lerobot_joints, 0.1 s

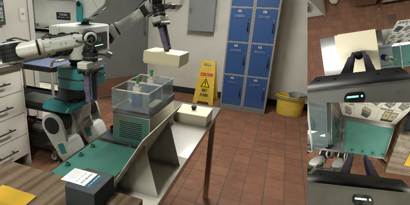R joints 108 83 -94 127 100 -100 45, 330 -356 272, 1 0 -100, -1 -100 0, 40. L joints 128 28 -98 89 108 -90 61, 507 108 447, 30 -3 -95, -1 -100 3, 31. Torso joints 362. Base. Camera 1041 -1440 687, -34 88 -32, 93 37 3
{"right_j1.pos": 108.1, "right_j2.pos": 83.5, "right_j3.pos": -94.1, "right_j4.pos": 126.8, "right_j5.pos": 99.7, "right_j6.pos": -99.6, "right_j7.pos": 44.7, "right_grip.pos": 32, "left_j1.pos": 127.5, "left_j2.pos": 27.6, "left_j3.pos": -98.3, "left_j4.pos": 89.4, "left_j5.pos": 108.3, "left_j6.pos": -90.0, "left_j7.pos": 60.6, "left_grip.pos": 24, "t1.pos": 362.2, "forward.pos": 0.0, "left.pos": 0.0, "turn_left.pos": 0.0}

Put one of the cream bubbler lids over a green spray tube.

{"right_j1.pos": 108.1, "right_j2.pos": 83.5, "right_j3.pos": -94.1, "right_j4.pos": 126.8, "right_j5.pos": 99.7, "right_j6.pos": -99.5, "right_j7.pos": 44.6, "right_grip.pos": 32, "left_j1.pos": 129.5, "left_j2.pos": 20.8, "left_j3.pos": -96.3, "left_j4.pos": 86.3, "left_j5.pos": 110.8, "left_j6.pos": -91.3, "left_j7.pos": 64.7, "left_grip.pos": 8, "t1.pos": 362.2, "forward.pos": -0.1, "left.pos": 0.0, "turn_left.pos": 0.0}
